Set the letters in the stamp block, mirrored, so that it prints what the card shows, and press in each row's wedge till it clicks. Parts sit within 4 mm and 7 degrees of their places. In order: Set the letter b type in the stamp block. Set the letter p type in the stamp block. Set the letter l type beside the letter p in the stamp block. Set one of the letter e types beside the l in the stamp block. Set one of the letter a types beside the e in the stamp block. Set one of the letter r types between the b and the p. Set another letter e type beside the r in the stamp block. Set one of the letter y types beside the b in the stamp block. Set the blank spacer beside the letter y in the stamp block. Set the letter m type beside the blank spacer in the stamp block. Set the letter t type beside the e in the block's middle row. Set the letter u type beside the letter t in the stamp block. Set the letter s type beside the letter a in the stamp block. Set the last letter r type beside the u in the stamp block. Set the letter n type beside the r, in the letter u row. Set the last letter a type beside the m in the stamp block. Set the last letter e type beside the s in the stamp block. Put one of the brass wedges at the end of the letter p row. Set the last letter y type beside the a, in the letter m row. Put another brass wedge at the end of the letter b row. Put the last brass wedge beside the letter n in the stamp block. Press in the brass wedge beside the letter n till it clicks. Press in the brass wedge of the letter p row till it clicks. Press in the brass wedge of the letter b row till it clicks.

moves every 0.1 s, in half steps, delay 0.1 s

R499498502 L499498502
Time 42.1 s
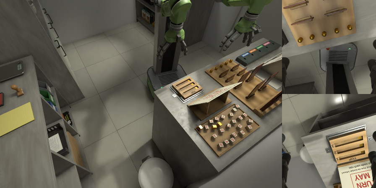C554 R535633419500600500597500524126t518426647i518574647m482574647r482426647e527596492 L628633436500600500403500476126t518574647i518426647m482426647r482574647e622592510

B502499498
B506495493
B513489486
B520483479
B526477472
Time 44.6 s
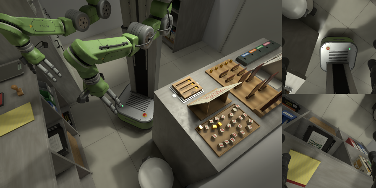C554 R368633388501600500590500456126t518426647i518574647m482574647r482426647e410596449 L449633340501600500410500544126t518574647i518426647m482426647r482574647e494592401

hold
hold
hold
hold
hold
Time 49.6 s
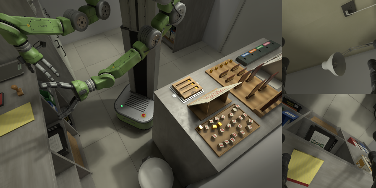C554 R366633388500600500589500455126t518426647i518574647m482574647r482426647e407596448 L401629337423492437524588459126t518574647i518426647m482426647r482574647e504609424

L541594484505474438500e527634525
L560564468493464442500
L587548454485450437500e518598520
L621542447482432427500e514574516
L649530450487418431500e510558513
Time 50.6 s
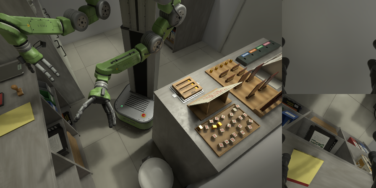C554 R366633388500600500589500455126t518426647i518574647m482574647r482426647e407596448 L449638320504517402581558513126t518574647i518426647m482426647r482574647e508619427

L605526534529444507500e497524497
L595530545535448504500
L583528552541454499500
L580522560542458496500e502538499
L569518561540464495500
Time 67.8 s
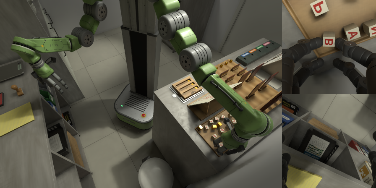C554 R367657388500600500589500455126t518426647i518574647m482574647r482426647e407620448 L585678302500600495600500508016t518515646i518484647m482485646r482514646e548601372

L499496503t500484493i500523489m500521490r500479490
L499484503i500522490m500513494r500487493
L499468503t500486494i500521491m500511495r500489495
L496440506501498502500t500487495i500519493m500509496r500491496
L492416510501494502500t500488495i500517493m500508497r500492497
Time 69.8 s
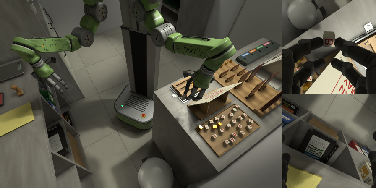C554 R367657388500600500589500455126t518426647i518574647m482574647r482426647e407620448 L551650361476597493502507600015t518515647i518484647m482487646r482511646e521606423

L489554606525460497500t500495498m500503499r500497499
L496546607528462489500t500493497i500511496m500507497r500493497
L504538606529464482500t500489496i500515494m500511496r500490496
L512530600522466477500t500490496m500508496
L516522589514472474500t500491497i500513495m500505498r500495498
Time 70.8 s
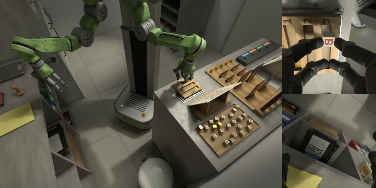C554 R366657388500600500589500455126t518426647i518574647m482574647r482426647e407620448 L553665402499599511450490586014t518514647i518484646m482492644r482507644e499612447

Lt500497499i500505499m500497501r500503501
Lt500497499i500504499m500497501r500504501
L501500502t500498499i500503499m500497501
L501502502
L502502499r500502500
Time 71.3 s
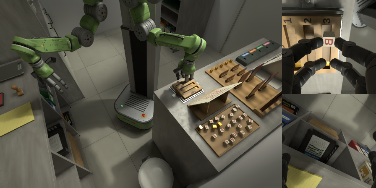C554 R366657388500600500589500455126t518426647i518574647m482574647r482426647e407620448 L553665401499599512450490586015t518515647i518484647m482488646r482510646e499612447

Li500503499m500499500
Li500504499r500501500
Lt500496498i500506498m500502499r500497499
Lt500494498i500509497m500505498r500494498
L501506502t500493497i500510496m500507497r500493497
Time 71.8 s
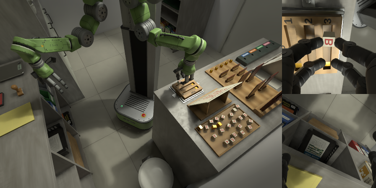C554 R366657388500600500589500455126t518426647i518574647m482574647r482426647e407620448 L553666401499599512450490586015t518514646i518484647m482488645r482510645e499612447

L499516503496500502500t500492497i500512495m500507497r500494497
L498520501t500493498i500511496m500503499r500497499e496516500
Re499500498 L500516500t500494498i500509497m500501500r500499500e499520498
L502512499
L502506499t500495498i500507497m500499500r500501500
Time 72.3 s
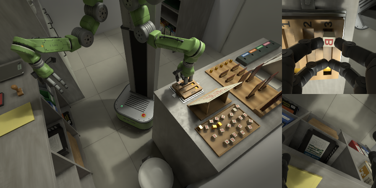C554 R366657388500600500589500455126t518426647i518574647m482574647r482426647e407621448 L553670401498599510450490586014t518514647i518485646m482492644r482506644e498615447

L503504501497500499500t500496499i500506498m500498501r500502501
L500506504492500497500t500497499i500504499m500497501r500503501
L496510506489500494500
L493512503488500492500i500504499m500497501r500503501
L495510502491500495500t500497499i500504499
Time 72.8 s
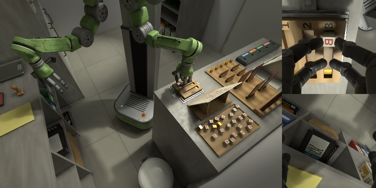C554 R366657388500600500589500455126t518426647i518574647m482574647r482426647e407621448 L552672401501600504450497587015t518515647i518484647m482489645r482509645e495617449

L497506503495500498500
Lt500496499i500505498m500501500r500499500
L501500502i500506498
hold
Lt500498499i500503499
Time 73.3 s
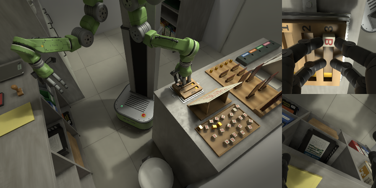C554 R366657388500600500589500455126t518426647i518574647m482574647r482426647e407621448 L552673401503600501450501587014t518514647i518484647m482489645r482509645e492617451

Lt500500499i500500501m500499500r500501500
Lt500501500i500499500m500498500r500502500
Lt500502500i500498500m500497500r500503500
Lt500503500i500498499m500496500r500504500
Lt500503500i500497500m500496500r500504500
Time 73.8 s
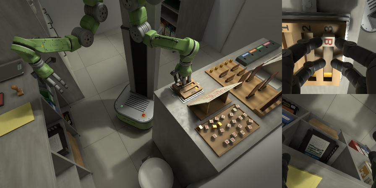C554 R366657388500600500589500455126t518426647i518574647m482574647r482426647e407621448 L552673401503600501450501587018t518516647i518482647m482487645r482511645e492617451

Lt500503500i500498500r500505501
Li500499500m500497501r500505501
L501492502m500496501r500505501
L501478502t500501500e504502498
L505460496503502501500e515504489
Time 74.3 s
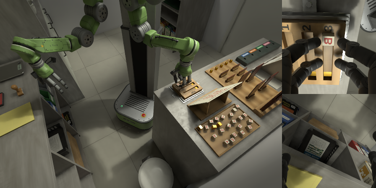C554 R366657388500600500589500455126t518426647i518574647m482574647r482426647e407621448 L552672401503600501450501587024t518520647i518480647m482482646r482518646e492617451

L513440485503506503500e531498477
L526430466506514504500
L540430442511522504500
L549432423506530499500
L550436416496538491500r500501501
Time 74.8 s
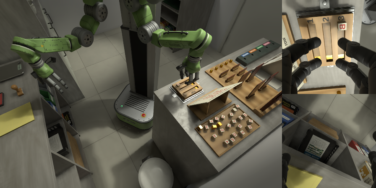C554 R366657388500600500589500455126t518426647i518574647m482574647r482426647e407620448 L558655391502600506462495592024t518520647i518480647m482481646r482519646e503614443

L547440415492540486500
L547440415491540484500
L547444411492542486500
L548450408493542490500
L549462403500544496500
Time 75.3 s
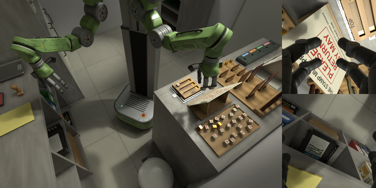C554 R366657388500600500589500455126t518426647i518574647m482574647r482426647e407620448 L571639367514599498499503600024t518520647i518480647m482481646r482520647e519610426

L546476398508546499500
L541498396512548501500e558476406
L533524397511550504500e548480412
L524548403507552506500e539494425
L516568414503552503500
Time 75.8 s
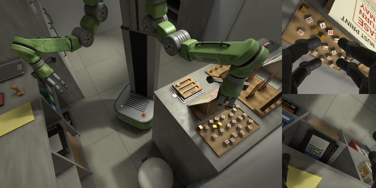C554 R367657388500600500589500455126t518426647i518574647m482574647r482426647e407620448 L582639339511599501543494590024t518520647i518480647m482481646r482520647e535603401

L508584426499550503500
L502594436495548502500
L498596446489546500500
L494592457486544498500
L493578470485536496500
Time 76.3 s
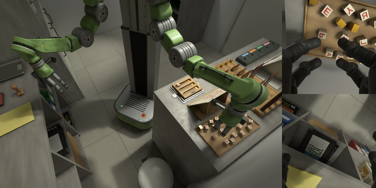C554 R367657388500600500589500455126t518426647i518574647m482574647r482426647e407621448 L583662319507600495578497562024t518520647i518480647m482481646r482520647e540610389

L493554485488524497500
L496532495490514498500
hold
hold
hold
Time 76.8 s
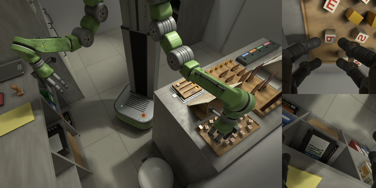C554 R367657388500600500589500455126t518426647i518574647m482574647r482426647e407621448 L582672315508599487587500549024t518520647i518480647m482481646r482520647e539617390

hold
hold
hold
L498496505
hold
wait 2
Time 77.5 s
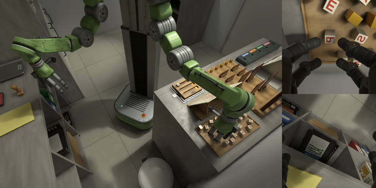C554 R367657388500600500589500455126t518426647i518574647m482574647r482426647e407621448 L582672316508599486587500549024t518520647i518480647m482481646r482520647e539617391

L501508502500502500500
L503516501
L503518501
L501514502
L499508503
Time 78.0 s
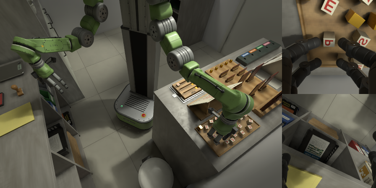C554 R367657388500600500589500455126t518426647i518574647m482574647r482426647e407621448 L583676315507599486588500548024t518520647i518480647m482481646r482520647e539617391

L499504503t500496500i500503500m500502501r500496500
Lt500494500i500505500m500504501r500494500
Li500505500
Lt500497499i500504499m500504499r500496499
Lt500492496i500512495m500512495r500488495
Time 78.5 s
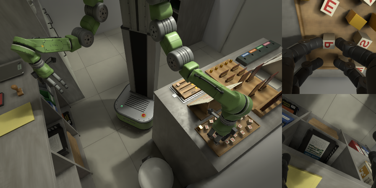C554 R367657388500600500589500455126t518426647i518574647m482574647r482426647e407621448 L583677315508599486588500548016t518515647i518483647m482484647r482515647e539618391

Lt500486494i500520491m500519491r500481491
L499496503t500487495i500518492m500515493r500484493
L499484503i500518493
L499466503t500489496i500517493m500508497r500492497
L501440508500498500500t500490496i500515494m500506498r500494498
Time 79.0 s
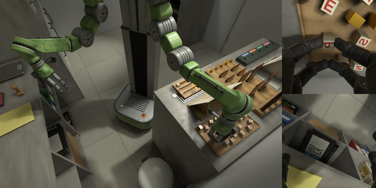C554 R367657388500600500589500455126t518426647i518574647m482574647r482426647e407621448 L583675315508599486588500548013t518514646i518485646m482493643r482505643e539618391

L508418518500494500500t500491496i500513495m500504498r500496498
L517408538502486499500t500493497i500511496m500502499r500498499
L528404557502476499500t500494498i500509497m500501500r500500499
L536410574504468498500t500495498i500508497m500499500r500501500
L540418583504464498500
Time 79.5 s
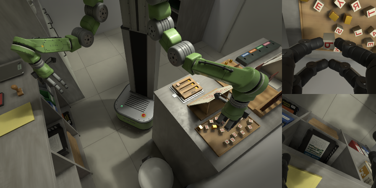C554 R367657388500600500589500455126t518426647i518574647m482574647r482426647e407621448 L587653325510599488580499560014t518514646i518485646m482492643r482506643e540612394

L542430588504460500500r500499500
L543436595504458500500t500493497i500510496m500503499r500497499
L543444599506454499500t500491496i500513495m500505498r500495498
L540454603507452501500
L536466609511448504500t500490496i500514495m500505498r500495498
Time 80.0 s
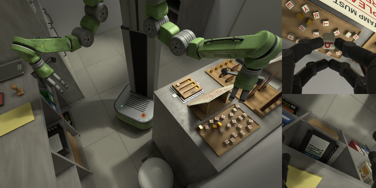C554 R367657388500600500589500455126t518426647i518574647m482574647r482426647e407621448 L599635349514599496551496586013t518514646i518485646m482493643r482506643e541605403

L531482611511444506500
L517506606511444506500
L502530596513448509500
L478550582509450516500e485506531
L455564566505454520500t500492497i500513496m500504499r500496499e479520531
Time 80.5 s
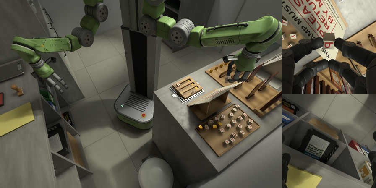C554 R367657388500600500589500455126t518426647i518574647m482574647r482426647e407621448 L603637377506599511505489599013t518514646i518485646m482493643r482505643e541598413

L436574547505460520500e468526530
Re500498500 L422576531508466518500i500512496m500503499r500497499e459530525
L410572514512472512500t500493497i500511496m500502499r500498499e453526521
Re500498500 L402564502515474504500t500494498i500509497m500501500r500500499e446528522
L398550498516476493500t500495498i500507497m500499500r500501500
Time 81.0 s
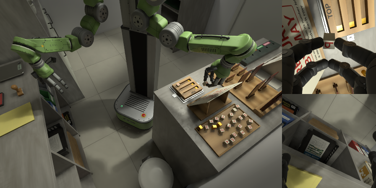C554 R367657388500600500589500455126t518426647i518574647m482574647r482426647e407620448 L582656386487598517474481595013t518514646i518485647m482493644r482506644e531605420

L403538498512478483500t500495499m500499501r500501501
L421524501502480475500m500499501r500501501
L443516504493484470500t500494498i500508497m500501500r500499500
L463510506491488475500t500495498i500507498m500499500r500500499
L483506506493494485500t500496498i500505498m500498500r500502500
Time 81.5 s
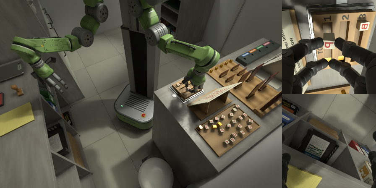C554 R366657388500600500589500455126t518426647i518574647m482574647r482426647e407620448 L561664385504598519453485587014t518515647i518485646m482492644r482507644e514612433

L495504502496498495500t500497499i500504499m500497501r500503501
Lm500497501r500503502
Lt500495498i500508498m500501500r500499500
L501498502t500494498i500508497m500503499r500497499
L501500502t500495498i500507498m500502499r500498499
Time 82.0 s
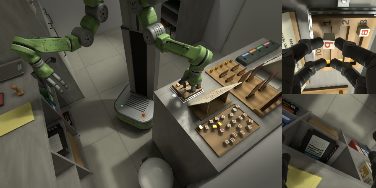C554 R367657388500600500589500455126t518426647i518574647m482574647r482426647e407620448 L560665385508598517451489586014t518515647i518485647m482489645r482509645e511613437

L501510502500498500500t500496499i500506498m500499500r500501500
L501518502t500497499i500505499
L500518500i500504499m500497501r500503501
L500514500t500497499
L502508499
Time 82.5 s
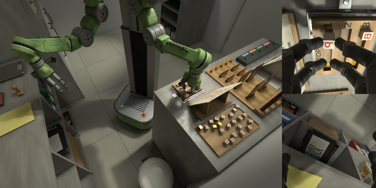C554 R367657388500600500589500455126t518426647i518574647m482574647r482426647e407620448 L560669385508598517450489586015t518515647i518484647m482489645r482510645e511614437

L502506499499500498500i500505498
L499506503496500495500t500496499m500501500r500499500
L496506506490500493500
L494510505489500494500t500496498i500506498
L494512505489500494500i500505498
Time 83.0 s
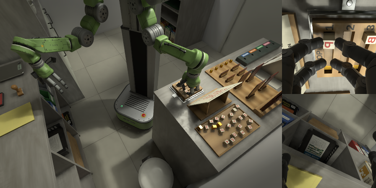C554 R367657388500600500589500455126t518426647i518574647m482574647r482426647e407620448 L560671385511599513450495586014t518515647i518484647m482489645r482510645e509616439

L495508504t500497499i500504499m500499500r500501500
L498502501497500499500
Lt500495498i500508497m500502499r500498499
L501500502r500497499
Lt500496499i500506498
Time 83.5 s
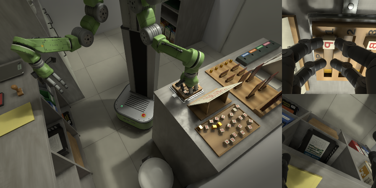C554 R366657388500600500589500455126t518426647i518574647m482574647r482426647e407620448 L559672385513599509450499586014t518514647i518484647m482489645r482509645e507617443

Lt500499500i500502500m500499500r500501500
Lt500501501i500499501m500497501r500503501
Lt500501500i500498500m500496501r500504501
Lt500502500i500498500m500496501r500504501
Lt500503499i500497499m500496500r500504500
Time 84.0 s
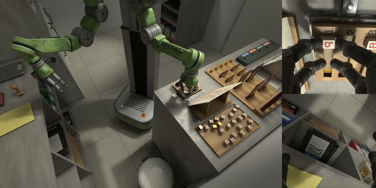C554 R366657388500600500589500455126t518426647i518574647m482574647r482426647e407620448 L559672386513599509450499586017t518516647i518483647m482488645r482511645e507617443

Li500497500m500497500r500504500
Li500499500m500497501r500505501
L501496502t500502500i500499500m500496501r500506501
L501486502m500496501
L503470501t500501500
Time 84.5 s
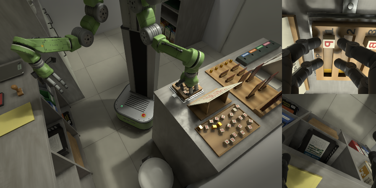C554 R366657388500600500589500455126t518426647i518574647m482574647r482426647e407620448 L559672386513599509450499586023t518520647i518480647m482483646r482517646e507617443

L507444497498502501500
L515420489496506502500
L528410474495510502500r500501500
L543410459496516500500
L554418445496520495500
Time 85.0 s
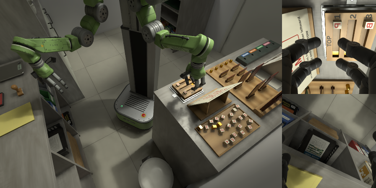C554 R366657388500600500589500455126t518426647i518574647m482574647r482426647e407620448 L563653381513599505455502589024t518520647i518480647m482481646r482520646e509611439

L561428435497524493500
L564440427500526491500
L565450420502528490500
L565468416507530490500
L564486414509530491500
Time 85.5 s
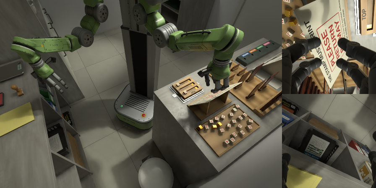C554 R367657388500600500589500455126t518426647i518574647m482574647r482426647e407620448 L580636361520598501478503597024t518520647i518480647m482481646r482520646e524605420

L562514415509530491500
L560540420507532490500
L557562426502534490500
L550578436499536487500
L542590448496538486500
